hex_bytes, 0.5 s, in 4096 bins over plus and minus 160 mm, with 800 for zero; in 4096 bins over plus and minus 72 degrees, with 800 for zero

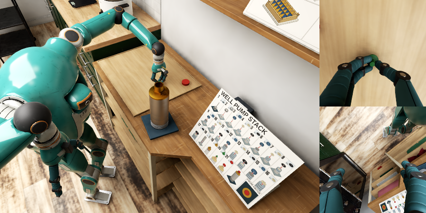R -276 595 283, 0 100 -1, 10 1 99, 126, tips 0 -75 146, 12 74 147, -12 74 147. L -9 892 993, 1 100 0, -84 1 -54, 4, tips 0 13 146, 12 -10 147, -12 -7 147. Base. Camera 1730, 0 75 66, 100 1 0

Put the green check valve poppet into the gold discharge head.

8008008008008008000008008008008008008008008008008078016E1800800800FFF8007D27ED8008297F18008197EA800800800
